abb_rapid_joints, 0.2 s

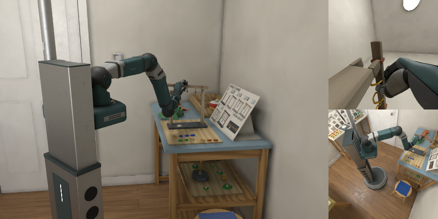R joints -6 77 79 -104 -1, 778 86 285, 100 9 3, -3 1 100, 11, tips 15 34 124, 21 60 125, 4 59 125. Torso joints 749. Base. Camera -661 -1048 648, 71 65 -27, 67 -74 0
MoveAbsJ [-5.6,76.5,79.1,-104.2,-0.8], vmax, fine, tool0;
g_MoveTo 10.8;
Set_thumb [15.3,34.0,123.9];
Set_index [20.7,60.1,125.3];
Set_middle [4.0,59.5,125.4];
Set_torso [749.0];
Set_base [0.0,0.0,0.0];

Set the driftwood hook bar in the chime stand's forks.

MoveAbsJ [-5.7,77.2,78.3,-104.4,-0.6], vmax, fine, tool0;
g_MoveTo 0.0;
Set_thumb [15.3,49.1,119.8];
Set_index [20.6,50.3,121.4];
Set_middle [4.8,53.6,122.5];
